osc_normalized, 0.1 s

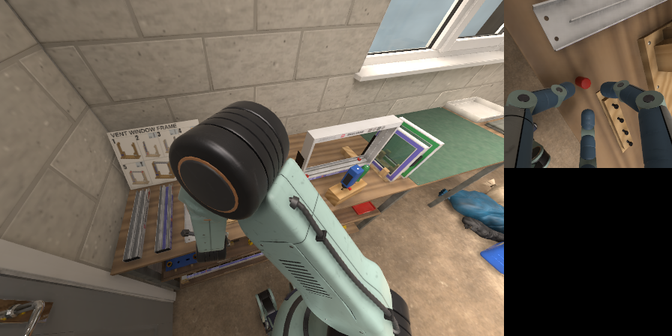R 343 258 824, 52 6 -85, 51 -82 26, 35, tips 0 -26 147, 22 13 147, -22 13 147. Base. Camera 47 186 1509, 63 -21 -75, -31 -95 0

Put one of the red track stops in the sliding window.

[0.019, 0.002, -0.027, 0.000, 0.000, 0.000, 0.50, 0.000, 0.000, 0.000, 0.000, 0.000, 0.000, 0.000, 0.000, 0.000, 0.000, 0.000, 0.000]
